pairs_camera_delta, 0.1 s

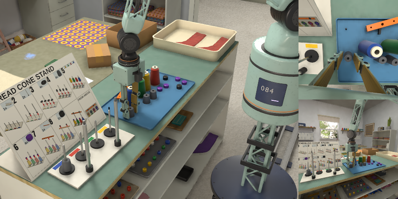R -85 48 1584, -1 84 54, 61 -43 67, 47. Base. Camera 931, 1 -84 -54

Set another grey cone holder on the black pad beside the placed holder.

position x=+0 y=+0 z=+0 grip=-14 | base forward=+0 left=+0 turn_left=+0.0
